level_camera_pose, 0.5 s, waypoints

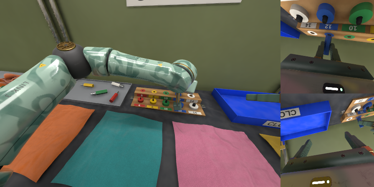R 409 186 232, -7 58 81, -100 -8 -3, 110. L 193 245 384, 41 61 68, -86 1 51, 20. Base. Head 20 36. Camera 316, 0 58 81, 100 0 0
R602546308493558581400492497110 L548561346541561568414501551020 B500500500 E500500

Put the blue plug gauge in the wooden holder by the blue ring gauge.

L548562346541561568414501551000
